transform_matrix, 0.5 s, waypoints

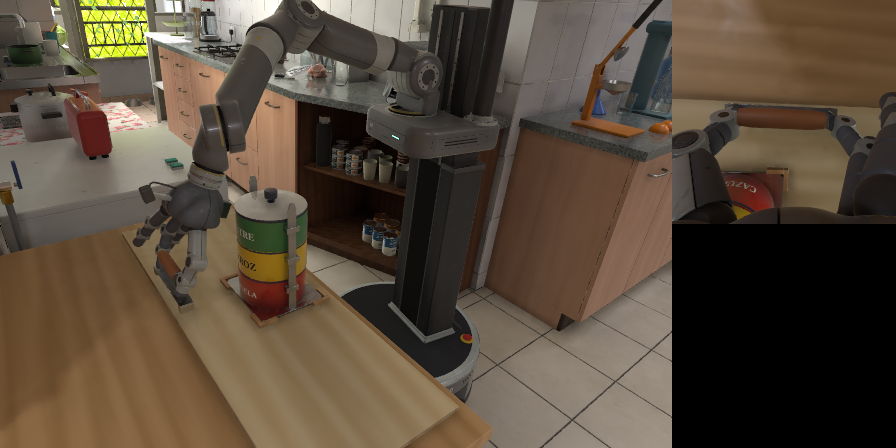R 792 316 77, 42 6 -91, 16 -99 0, 87, tips 0 -59 176, 30 114 166, 0 51 178, -30 114 166. Camera 861 1076 559, -42 -78 -46, -89 45 4
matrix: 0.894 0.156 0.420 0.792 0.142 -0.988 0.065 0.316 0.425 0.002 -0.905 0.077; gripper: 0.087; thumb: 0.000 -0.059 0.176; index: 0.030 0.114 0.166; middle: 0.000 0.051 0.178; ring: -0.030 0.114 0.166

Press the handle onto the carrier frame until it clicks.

matrix: 0.895 0.155 0.419 0.770 0.141 -0.988 0.064 0.319 0.424 0.002 -0.906 0.180; gripper: 0.072; thumb: 0.000 -0.019 0.169; index: 0.030 0.099 0.175; middle: 0.000 -0.006 0.159; ring: -0.030 0.100 0.175
